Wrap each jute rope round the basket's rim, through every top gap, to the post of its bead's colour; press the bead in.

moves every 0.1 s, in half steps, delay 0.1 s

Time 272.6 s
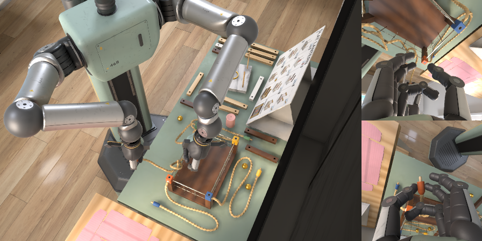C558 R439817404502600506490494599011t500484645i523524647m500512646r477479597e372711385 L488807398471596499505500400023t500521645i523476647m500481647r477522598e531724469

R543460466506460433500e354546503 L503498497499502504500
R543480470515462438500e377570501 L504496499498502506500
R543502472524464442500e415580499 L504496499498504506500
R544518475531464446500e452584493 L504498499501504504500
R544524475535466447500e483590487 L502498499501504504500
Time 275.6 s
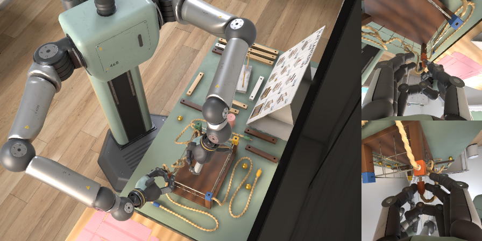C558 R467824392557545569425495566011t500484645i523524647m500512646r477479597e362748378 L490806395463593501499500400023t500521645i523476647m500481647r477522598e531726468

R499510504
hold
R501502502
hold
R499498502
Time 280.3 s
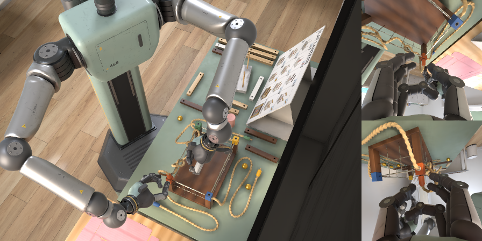C558 R461823386557545569425495566023t500479645i523524647m500520647r477479597e360747378 L490806395463593501499500400023t500521645i523476647m500481647r477522598e531726469

hold
Lt500497500
hold
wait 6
L498496506
hold
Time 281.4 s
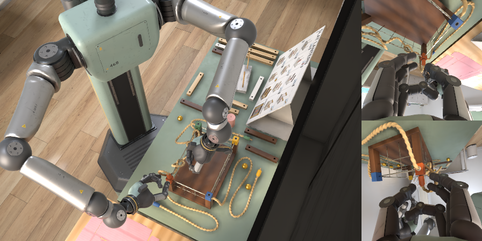C558 R461823386557545569425495566023t500479645i523524647m500520647r477479597e360747378 L490806395463593501499500400015t500516645i523480647m500483647r477522598e531726469

hold
hold
R495492496 L459510497495522482500
R488486491 L419522494490544462500
R483482485 L396526492490552454500
R483484485 L401526491489548456500
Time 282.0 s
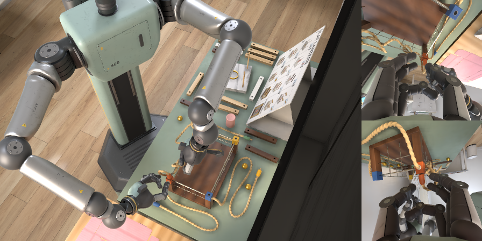C558 R461821385557545569425495566023t500479645i523524647m500520647r477479597e359746379 L482809395475597502483498402015t500516645i523480647m500483647r477522598e523722463

R492488492 L433530496492534469500
R498494499 L471532500496518484500
L495536503497508495500
L501534504
L499522504
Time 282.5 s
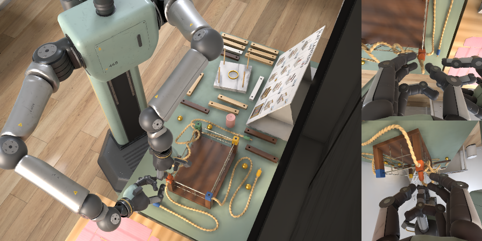C558 R458819382557545569425495566023t500479645i523524647m500520647r477479597e358745379 L467817393500600500456500410015t500516645i523480647m500483647r477522598e505721453

hold
hold
hold
L501498502
L500498500
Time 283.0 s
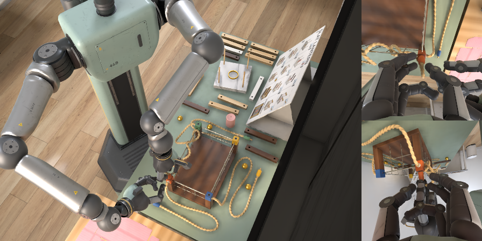C558 R458819382557545569425495566023t500479645i523524647m500520647r477479597e358745379 L467820393500600500456500410015t500516645i523480647m500483647r477522598e505723453

L500498500
hold
hold
Lt500493500m500509500
Lm500512498
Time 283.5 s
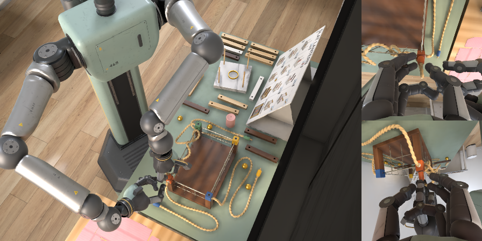C558 R458819382557545569425495566023t500479645i523524647m500520647r477479597e358745379 L467820392500600500456500410015t500516645i523480647m500484647r477522598e504723453

hold
hold
Lm500510496
Lm500515493
Lm500517491
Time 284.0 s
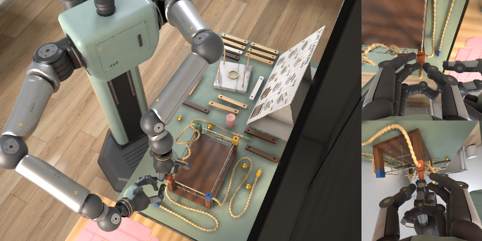C558 R458819382557545569425495566023t500479645i523524647m500520647r477479597e358745379 L467820392500600500456500410003t500511646i523480647m500490647r477522598e504723453

Lm500519491
Lt500498499
Lm500519491
hold
Lm500519490
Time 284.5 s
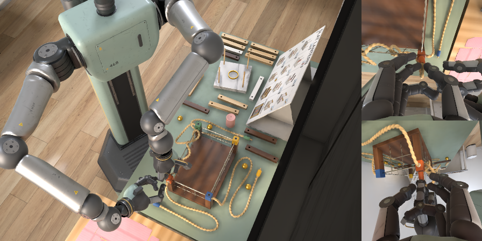C558 R458819382557545569425495566023t500479645i523524647m500520647r477479597e358745379 L467820393500600500456500410003t500513646i523480647m500493647r477522598e504723453

L499500502
L499506502
L499514502
L499520502
L498522501t500493498
